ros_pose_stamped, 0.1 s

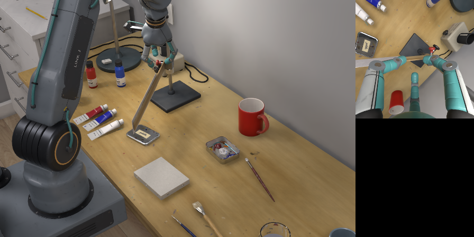R 539 279 189, 11 24 -97, 97 20 16, 42, tips 0 -29 147, 25 15 147, -26 15 147. Camera -182 -945 983, 43 68 -59, 82 -57 -5
pose: {position: {x: 0.5392, y: 0.2792, z: 0.1889}, orientation: {x: -0.621, y: -0.773, z: -0.127, w: 0.032}}
gripper: {position: 0.0422}
thumb: {thumb_x: 0.0000, thumb_y: -0.0290, thumb_z: 0.1465}
index: {index_x: 0.0249, index_y: 0.0146, index_z: 0.1471}
middle: {middle_x: -0.0256, middle_y: 0.0148, middle_z: 0.1469}

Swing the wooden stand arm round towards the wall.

pose: {position: {x: 0.5409, y: 0.2811, z: 0.1662}, orientation: {x: -0.624, y: -0.770, z: -0.127, w: 0.032}}
gripper: {position: 0.0246}
thumb: {thumb_x: 0.0000, thumb_y: -0.0201, thumb_z: 0.1464}
index: {index_x: 0.0179, index_y: 0.0108, index_z: 0.1468}
middle: {middle_x: -0.0181, middle_y: 0.0106, middle_z: 0.1467}
